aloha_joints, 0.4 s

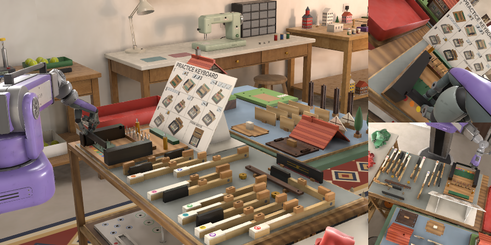R joints -64 84 85 -34 -73 64, 396 507 97, -4 -13 -99, 100 8 -5, 3, tips 15 38 122, 24 56 121, 6 56 123, -8 28 65, -17 31 57. Torso joints 687. Base. Camera -64 -1280 714, 41 86 -31, 90 -44 -4
[-1.123, 1.459, 0.085, -0.596, -1.275, 1.122, 0.03, 0.015, 0.038, 0.122, 0.024, 0.056, 0.121, 0.006, 0.056, 0.123, -0.008, 0.028, 0.065, -0.017, 0.031, 0.057, 0.687, 0.000, 0.000, 0.000]

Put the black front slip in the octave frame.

[-1.123, 1.445, 0.087, -0.598, -1.263, 1.131, 0.00, 0.017, 0.051, 0.117, 0.023, 0.051, 0.120, 0.005, 0.050, 0.121, -0.008, 0.029, 0.063, -0.017, 0.031, 0.058, 0.687, 0.000, 0.000, 0.000]
